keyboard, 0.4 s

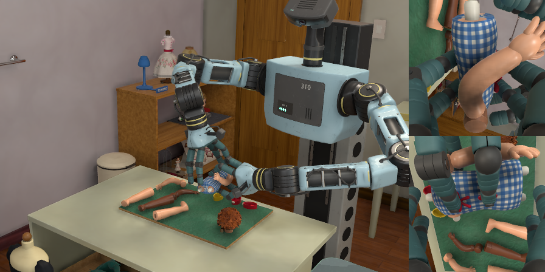R 29 567 1359, 29 96 -2, -64 17 -75, 112, tips 18 -66 131, 19 66 131, -19 66 131, -19 -66 131. L 52 591 1354, -78 25 58, -29 -96 2, 29, tips 19 23 130, 19 -23 131, -19 -21 131, -19 27 130. Base. Camera 733, 1 32 95, 100 -2 0

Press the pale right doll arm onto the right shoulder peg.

R> a2 r8 L> x16
